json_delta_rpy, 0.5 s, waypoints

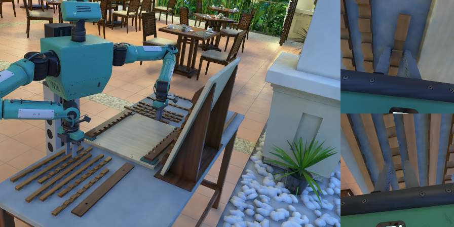R 422 -285 54, 0 -1 -100, 96 27 0, 26. L 360 365 15, 0 0 -100, 20 -98 0, 26. Base. Camera 1467 -943 863, -56 71 -43, 74 66 13

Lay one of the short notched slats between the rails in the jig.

{"right": {"position": {"x": -0.1, "y": 0.0, "z": 0.0}, "rotation": {"roll": -0.1, "pitch": -0.1, "yaw": -0.1}}, "left": {"position": {"x": 0.1, "y": 0.9, "z": -0.5}, "grip": 0.07}}
